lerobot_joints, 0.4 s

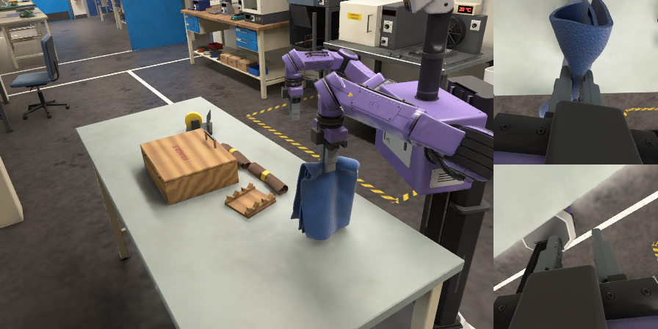R joints 149 77 52 121 -25 -127 87, 393 -327 1052, 0 0 -100, 0 -100 0, 40. L joints 139 53 69 112 -16 -118 108, 416 194 1116, 1 -5 -100, 23 -97 5, 14. Torso joints 703. Base. Camera 696 1090 1644, -6 -87 -48, -99 11 -8
{"right_j1.pos": 149.3, "right_j2.pos": 77.1, "right_j3.pos": 51.9, "right_j4.pos": 121.1, "right_j5.pos": -25.1, "right_j6.pos": -126.5, "right_j7.pos": 86.6, "right_grip.pos": 43, "left_j1.pos": 139.0, "left_j2.pos": 53.1, "left_j3.pos": 69.4, "left_j4.pos": 111.5, "left_j5.pos": -16.3, "left_j6.pos": -117.6, "left_j7.pos": 108.5, "left_grip.pos": 15, "t1.pos": 703.2, "forward.pos": 0.0, "left.pos": 0.0, "turn_left.pos": 0.0}

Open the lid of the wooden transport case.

{"right_j1.pos": 149.3, "right_j2.pos": 77.1, "right_j3.pos": 51.9, "right_j4.pos": 121.1, "right_j5.pos": -25.1, "right_j6.pos": -126.5, "right_j7.pos": 86.6, "right_grip.pos": 43, "left_j1.pos": 145.6, "left_j2.pos": 54.9, "left_j3.pos": 68.5, "left_j4.pos": 113.4, "left_j5.pos": -7.0, "left_j6.pos": -126.4, "left_j7.pos": 106.7, "left_grip.pos": 8, "t1.pos": 703.2, "forward.pos": 0.0, "left.pos": 0.0, "turn_left.pos": 0.0}
